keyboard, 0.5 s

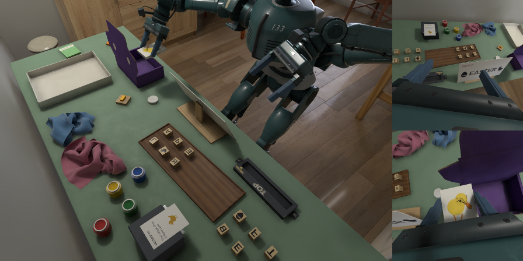R -213 610 983, -44 82 -36, -64 0 77, 73. L 184 470 578, -73 65 -21, -28 0 96, 110. Base. Camera 788, -1 76 65, 100 1 0

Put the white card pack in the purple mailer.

R> a66 f61 w67 e1 x11
